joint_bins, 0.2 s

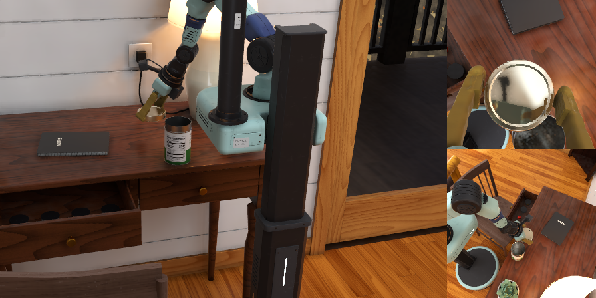R joints -32 47 117 -27 -15 14, 363 225 298, 35 37 -86, 73 -69 1, 84. Torso joints 856. Camera -1291 583 991, 85 -30 -43, -31 -95 5

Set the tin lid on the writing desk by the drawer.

105 152 92 176 142 107 203 128
